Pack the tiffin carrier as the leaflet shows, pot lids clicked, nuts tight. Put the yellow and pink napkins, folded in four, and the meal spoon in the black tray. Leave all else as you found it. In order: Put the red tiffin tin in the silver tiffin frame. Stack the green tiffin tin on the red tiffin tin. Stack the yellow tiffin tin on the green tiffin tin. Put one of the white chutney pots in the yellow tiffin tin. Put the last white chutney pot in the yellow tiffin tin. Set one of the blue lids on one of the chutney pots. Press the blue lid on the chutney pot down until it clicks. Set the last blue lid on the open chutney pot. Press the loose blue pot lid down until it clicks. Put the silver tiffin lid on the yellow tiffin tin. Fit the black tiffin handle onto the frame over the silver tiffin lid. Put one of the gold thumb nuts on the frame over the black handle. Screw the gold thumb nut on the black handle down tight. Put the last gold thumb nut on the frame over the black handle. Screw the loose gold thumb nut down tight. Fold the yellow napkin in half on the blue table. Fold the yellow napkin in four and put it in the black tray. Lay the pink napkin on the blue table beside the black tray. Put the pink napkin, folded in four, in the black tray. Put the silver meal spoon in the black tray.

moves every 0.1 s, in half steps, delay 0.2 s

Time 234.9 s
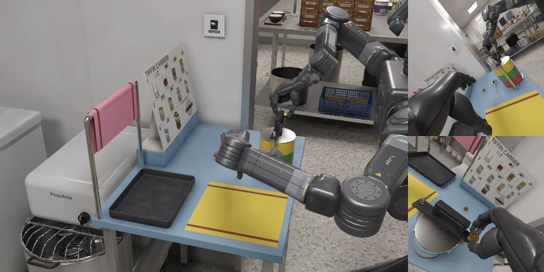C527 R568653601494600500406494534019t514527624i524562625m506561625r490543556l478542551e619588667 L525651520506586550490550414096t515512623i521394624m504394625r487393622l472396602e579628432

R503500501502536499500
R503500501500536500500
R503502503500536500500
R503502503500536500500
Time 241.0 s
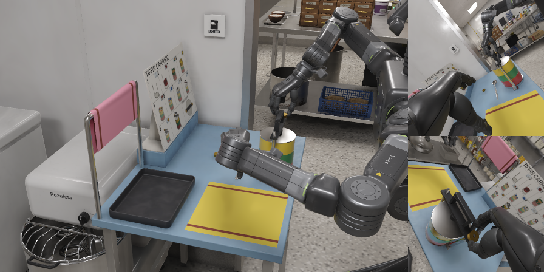C527 R568653601500600500401500489020t514528624i525563626m506563625r490540563l479539556e628588672 L526650521505587550490550414096t515512623i521394624m504394625r487393622l472396602e579628432

R501500502502594499500t502513496i498492497m500495498r500500497l500500498
R501500502500596500500t502512497l500501498e426466424
R501498504500596500500t503514496r500501497l500501498
R501498504500594500500t503516496i498492498m500494498
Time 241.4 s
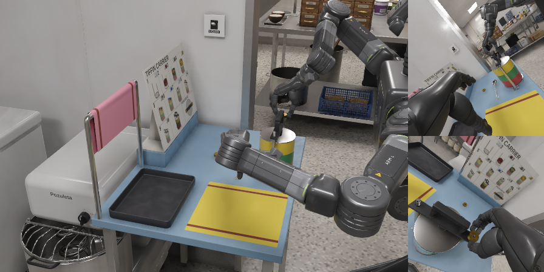C527 R568653601500600500413500550020t514528624i524562626m506563625r490540559l479540553e614580658 L525651520506586550490550414096t515512623i521394624m504394625r487393622l472396602e579629432

R501498504500580500500t503518495i498491497l500501499e457488442
R503498503500562500500r499501499l500501499
R503498503500536500500
Rt503515496i499492498m500495498r499501499
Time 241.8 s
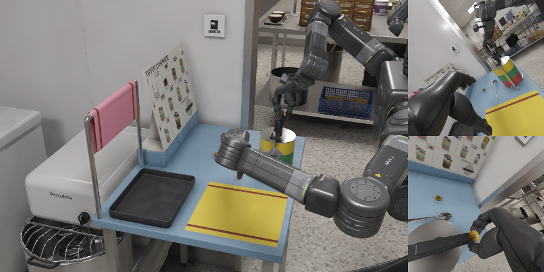C527 R568653602500600500459500591020t514528624i524562625m506562625r490541557l478541552e604577646 L525651520506586550490550414096t515512623i521394624m504394625r487393622l472396602e579629432

R501498504500502500500t503513497i499493498m500496498r500502499
hold
Rt502516496i498492497m499495498
Rt501508498i499496499m500498499r500499500
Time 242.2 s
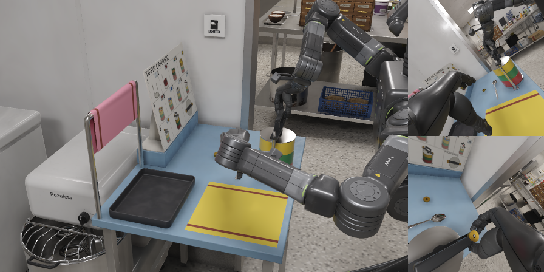C527 R568653602500600500468500595020t515527624i524562626m507562625r490543556l478542551e603577645 L525650520506586550490550414096t515512623i521394624m504394625r487393622l472396602e579629432

Rt500501500i501500500m501500500
Rt500499500i500501500m501501500
Rt500499500i500502500m500502500
Rt500499500i500503500m500503500
Rt500498500i500503500m500503500
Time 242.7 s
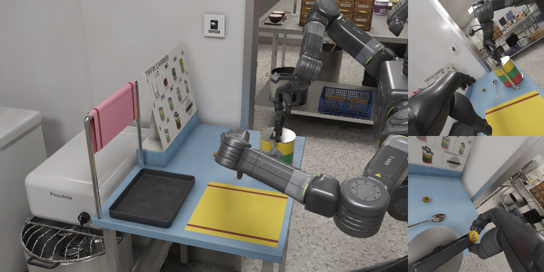C527 R568653602500600500468500595024t515525625i524564626m507564625r490542556l478542551e604577645 L525651521506586550490550414096t515512623i521394624m504394625r487393622l472396602e579629432

Rt500497499i500503500m500503500
hold
Rt501500500i500503500m500502500r500499502l500499502
Rt501502500r500499503l500499503
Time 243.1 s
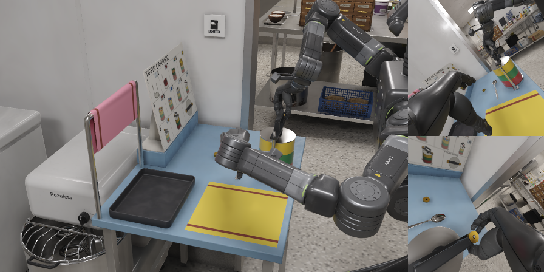C527 R568653602500600500468500595030t514522624i524567626m507567625r490542556l478542551e604577645 L525651520506586550490550414096t515512623i521394624m504394625r487393622l472396602e579629432

R503498501500478500500r500499507l501498506
R503498501500442500500m499501500r500499506
R503498501498410501500t500501500l500500503
R503498501498394501500r500500502l500500502e564520580
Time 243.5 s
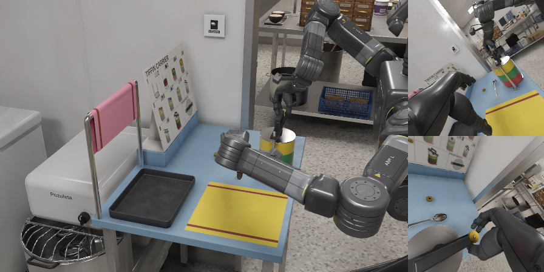C527 R568653602500600500451500587030t515524624i524569626m507568625r490541562l479540556e606578649 L525651520506586550490550414096t515512623i521394624m504394625r487393622l472396602e579629432

R503498501500386500500r500500502l500500502
R502498499501384502500r500500502e587540588
R502500499499392503500
R502498499498406501500r500500501l500499501
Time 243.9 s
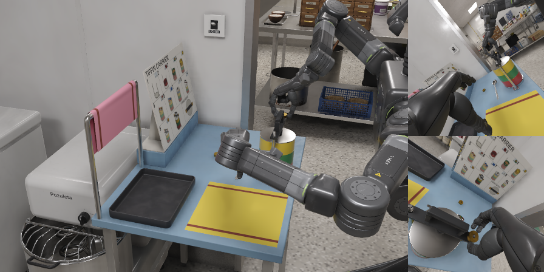C527 R568653602501600500403501526030t515525624i524569626m506569625r490540565l478540559e621584666 L525650521506586550490550414096t515512623i521394624m504394625r487393622l472396602e579628432

R500498500498432501500
R500498500499466503500
hold
Rl501500500
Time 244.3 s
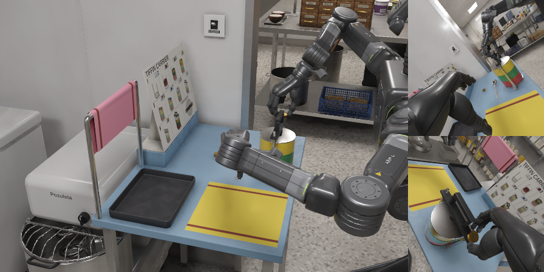C527 R568653601499600500403500477030t515524624i524569626m506569625r490540566l478539560e631591675 L525651521506587550490550414096t515512623i521394624m504394625r487393622l472396602e579628432

R501498502t500504500i499494500m500496500
hold
Rt500499500i500494499m500496500
Ri500494500m500496501
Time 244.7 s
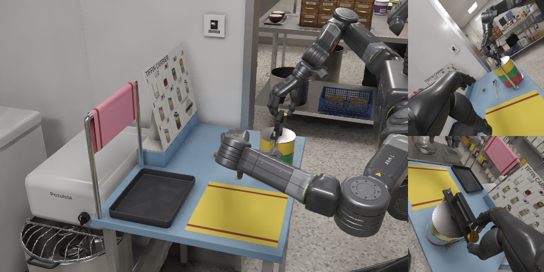C527 R568653601499600500403499476025t515526624i524565626m506566625r490540566l479539560e632591675 L525651520506586550490550414096t515512623i521394624m504394625r487393622l472396602e579628432

Ri500495500m500496501
Ri500501500m500495500
Rm500494499
Rt500502500i500497499m500499499
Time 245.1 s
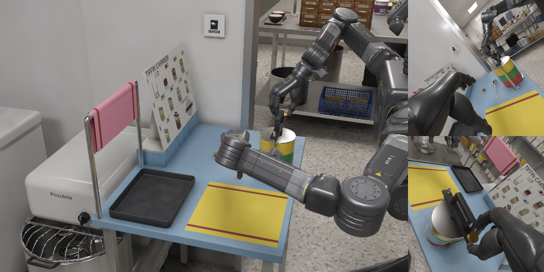C527 R568653601499600500403499477023t515523624i524562626m506562626r490540566l479539560e632591675 L525651520506586550490550414096t515512623i521394624m504394625r487393622l472396602e579628432

Rt500508499i499493499m500496498r500500499l500500499
Rt501514497i499491498m500494497r500500497l500500497
Rl501500497
Rt501512497r500500497
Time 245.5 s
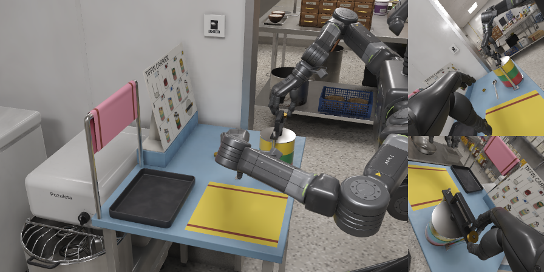C527 R568653601499600500403499477021t515525624i524561626m506561625r490540565l479539559e631591675 L525651520506586550490550414096t515512623i521394624m504394625r487393622l472396602e579628432

R503498501499514498500r500500497l501501497
R503498501499540498500e475478480
R503500501500566500500r500500497l500500498
R503500503500584500500r500500497l500500498
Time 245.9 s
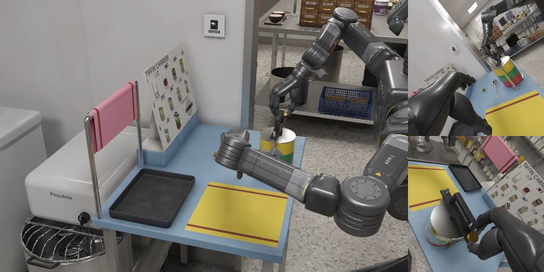C527 R568653601500600500401500489020t515526624i524561626m506561625r490540561l479540555e629589673 L525651521506587550490550414096t515512623i521394624m504394625r487393622l472396602e579628432

R503498503500592500500t502513497i498492498m500492497l500500498e428454432
R503498503500594500500t502514496i498491497r500501497l500501498
R503498503502596499500t502516496i498490497m499491496
R505498502500596500500t502514497i498492497m499492497l500501499e436476420
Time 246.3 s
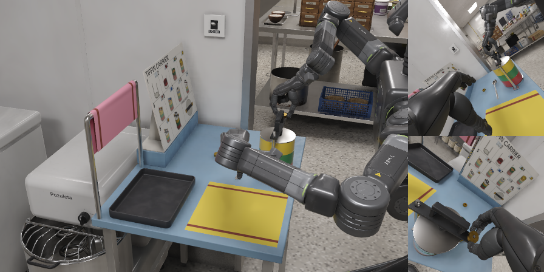C527 R568653602500600499413500550020t515526624i524560626m507561625r491540558l479540553e616581661 L525650520506586550490550414096t515512623i521394624m504394625r487393622l472396602e579628432

R505498502500588500500t502511498i498493498m499494498r499501499l500501499
R505498502500572500500t502512497m500493497
R504498500500550500500t502511498i499493498m500494498r499501499l500501499
Rt502511497r500502499
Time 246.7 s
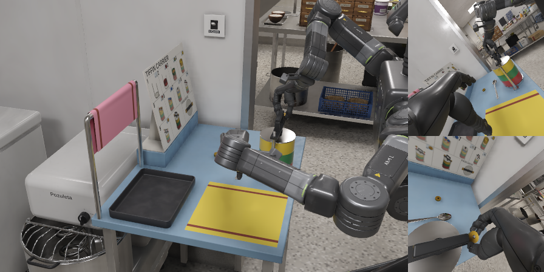C527 R568653602500600500459500591020t515526624i524561626m506561625r490541556l478541551e605578648 L525651520506586550490550414096t515512623i521394624m504394625r487393622l472396602e579628432

Rt502512497i499492497m500494497
R503498501500500500500t502514497i498491497m499492497
Rt502516496i498490497m499492496
Rt501512497i498493498m499494497
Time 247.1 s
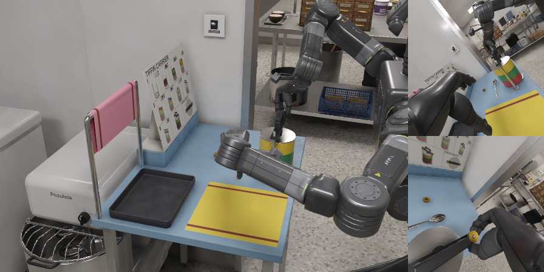C527 R568653602500600500468500595020t515526624i524560626m506561625r490543556l478542551e603578646 L525651521506586550490550414096t515512623i521394624m504394625r487393622l472396602e579628432

Rt500504499i500498499m500498499
Rt500499500i500501500m501501500
Rt500499500i500501500m501502500
Rt500498500i500502500m501502500
Rt500498500i500502500m500502500
Rt500496500i500504500m500503500
Rt500498500i500503500
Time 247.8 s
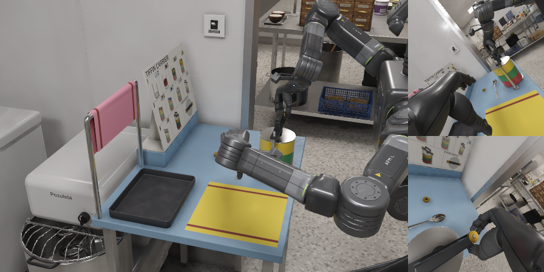C527 R568653602500600500468500595025t515523624i524563626m507564625r490543556l478542551e603578646 L525651520506586550490550414096t515512623i521394624m504394625r487393622l472396602e579628432

Rt500501500i500505500m500505500r500498504l500498504
Rt500503500l500499503
R503500501500498500500t500503500m500502500r500498507l501498506
R503500501500492500500r500500504
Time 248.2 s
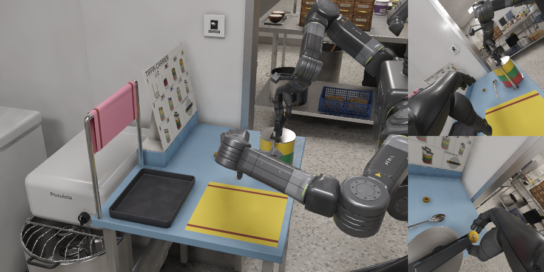C527 R568653602500600500468500595031t515523624i524568626m507568626r490541559l478540553e603578646 L525651520506586550490550414096t515512623i521394624m504394625r487393622l472396602e579628432

R503500501500480500500r500500502l500500503
R503498501500458500500r500500502l500500502
R501498502500434500500r500500502l500500502e534502542
R501498502498410501500
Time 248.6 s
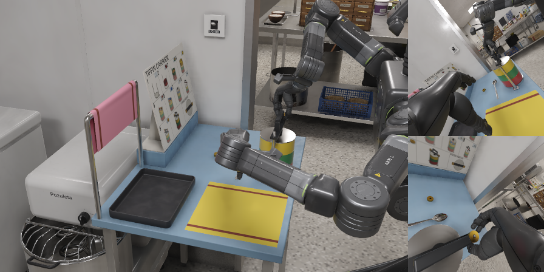C527 R568653602500600500454500589030t515524624i524569626m507569625r490541563l478540557e605578648 L525651520506586550490550414096t515512623i521394624m504394625r487393622l472396602e579628432

R503498501498394501500r500500502
R504498500500386500500e583538589
R503500501500388500500r500499501
R502498499500398500500
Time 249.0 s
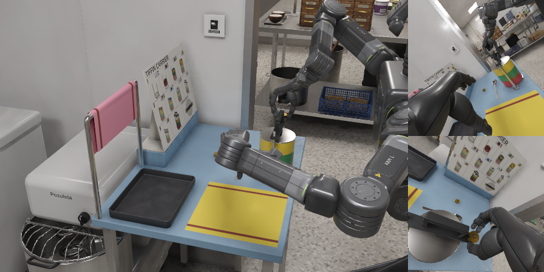C527 R568653602500600500407500536030t515524624i524569626m507569625r490541565l478539559e619583664 L525650521506586550490550414096t515512623i521394624m504394625r487393622l472396602e579629432

R502498499498414501500e564538547
R500498500499450503500
hold
hold
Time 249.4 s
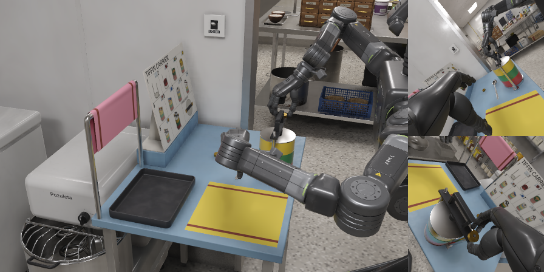C527 R568653601500600500403500478030t515524624i524569626m507569625r490540566l478539559e631590674 L525650521506586550490550414096t515512623i521394624m504394625r487393622l472396602e579629432

Rt500503500i499495500m500497500
Rt500505500i499493500m500494500
Rt500502500i500493500
Rt500499500i500493500m500494500
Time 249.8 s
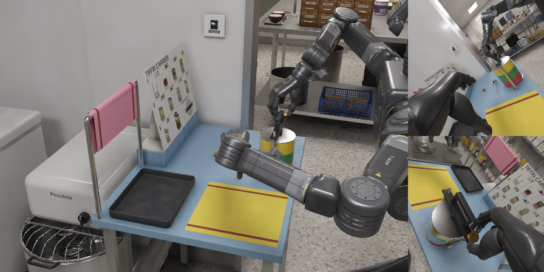C527 R568653601500600500403500477025t515525625i524565626m507566626r490540566l478539559e631590675 L525651520506586550490550414096t515512623i521394624m504394625r487393622l472396602e579629432

Rt500501500i500498500m500499500
Rt500509498i499496498m499497498
Rt501516496i499494497m499495497r500500497l501500498
Rt502520495i499491497m499493497
R501498502500504500500m500493497r500500497l501500497
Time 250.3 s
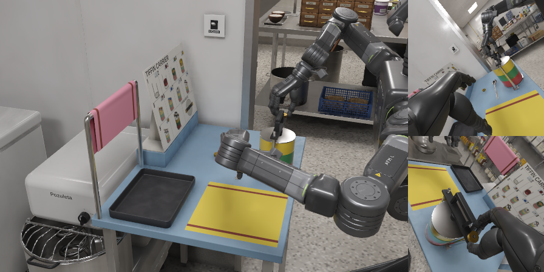C527 R568653601500600500403500477021t515526624i524562626m506563625r490540566l478539559e631591675 L525651520506586550490550414096t515512623i521394624m504394625r487393622l472396602e579629432

R501498502500526500500t501518495m500492497r500500497
R501498502500552500500t501517495i498491497r500500497l500500498
R501498502500576500500r500500497l500500498
R501498504500588500500e432454439
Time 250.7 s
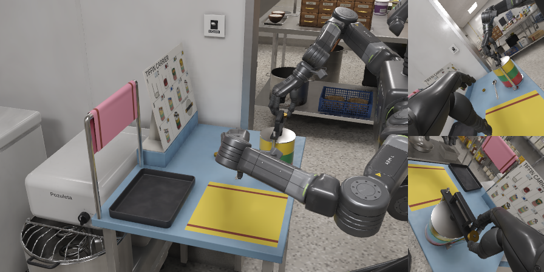C527 R568653601500600500401500489019t515528624i524561626m506563625r490540562l479540556e628589672 L525650521505587550490550414096t515512623i521394624m504394625r487393622l472396602e579629432

R501498504500594500500r500501497l500501498
R501498504500594500500
R501498504500596500500
R503498503500592500500r500501498l500501498e444480430
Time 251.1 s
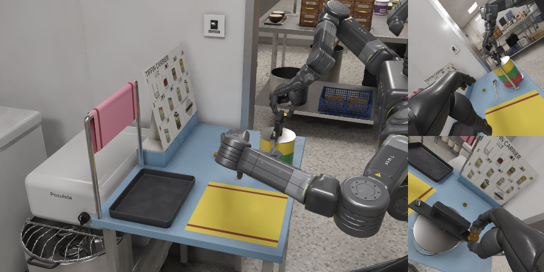C527 R568653601500600500414500550019t515528624i524561626m506563625r490540559l479540553e613581659 L525651520506586550490550414096t515512623i521394624m504394625r487393622l472396602e579629432

R503498503500580500500
R503498503500562500500
R503498503500536500500r499501499
hold
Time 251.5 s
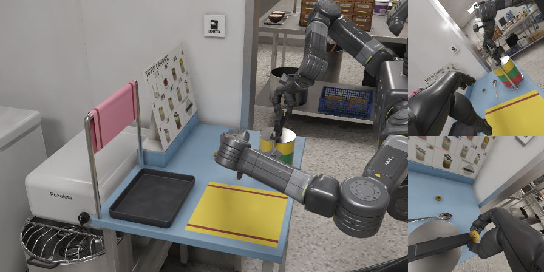C527 R568653602500600500458500591019t515528624i524561625m506563625r490541556l478541551e604578647 L525651520506586550490550414096t515512623i521394624m504394625r487393622l472396602e579629432

hold
Rt502513497i499493498m500494498r500501500
Rt501505499i500498499m500498499r501500500
Rt500499500i500501500m500501500
Rt500499500r500499500
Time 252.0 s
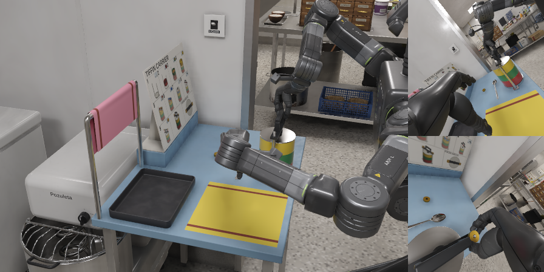C527 R568653602500600500468500595022t515526625i524562626m507564625r491542556l478541551e603578646 L525651520506586550490550414096t515512623i521394624m504394625r487393622l472396602e579629432

Rt500499500i500502500m500502500
Rt500498500i500503500m500503500
Rt500497500i500504500m500504500
hold
R503498501t500499500i500504500m500502500r500499502l500499501
Rt500501500r500499504l501497503
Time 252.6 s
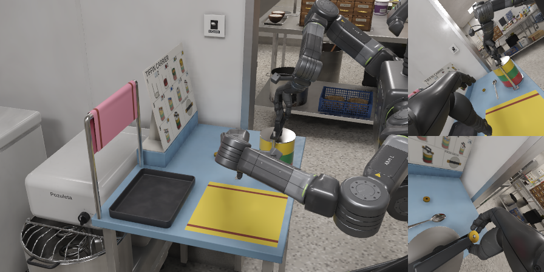C527 R568653602500600500468500595029t515523625i524566626m507568625r490541556l478541551e603578646 L525651521506586550490550414096t515512623i521394624m504394625r487393622l472396602e579629432

R503498501500494500500t500502500l500498505
R503498501500462500500r500500506l500499503
R501498502500424500500l500500502e538502547
R503498501500400500500r500500504l501500502
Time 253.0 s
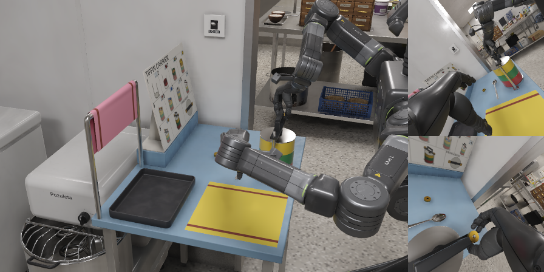C527 R568653602500600500458500591029t515524625i524569626m507568625r490540561l478539555e604578648 L525651520506586550490550414096t515512623i521394624m504394625r487393622l472396602e579629432

R503498501498388501500
R503498501498386501500r500500502e584538591
R503498501499388503500l500500502
R502498499501398502500
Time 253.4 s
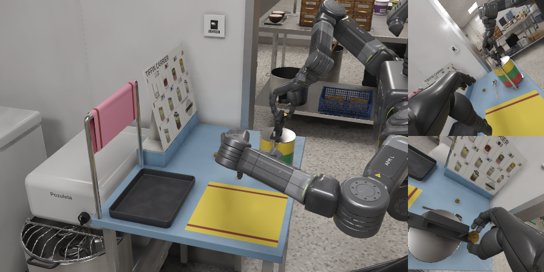C527 R568653602501600500407501536029t515524625i524569626m507568625r490540565l479539557e618583664 L525650521506586550490550414096t515512623i521394624m504394625r487393622l472396602e579629432

R502500499501414502500
R500498500498450501500l500500501
R500498500498482501500e516504509
hold
